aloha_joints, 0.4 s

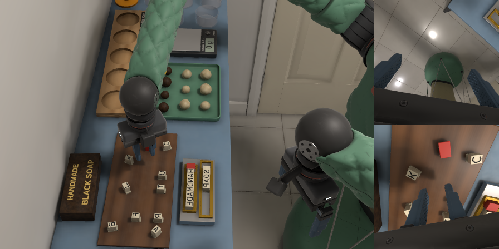R joints 123 31 -126 99 -64 70 141, 799 -122 65, 0 0 -100, -100 -7 0, 28. L joints 125 56 -99 121 -63 98 -115, 595 242 250, 0 0 -100, 0 -100 0, 110. Torso joints 492. Camera 974 611 1038, -24 -61 -76, -93 36 1
[2.184, 0.979, -1.721, 2.104, -1.101, 1.709, -2.009, 1.00, 2.143, 0.534, -2.200, 1.722, -1.110, 1.217, 2.453, 0.25, 0.492]

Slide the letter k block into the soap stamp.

[2.185, 0.981, -1.720, 2.105, -1.101, 1.709, -2.010, 1.00, 2.187, 0.479, -2.323, 1.636, -1.010, 1.156, 3.001, 0.25, 0.492]
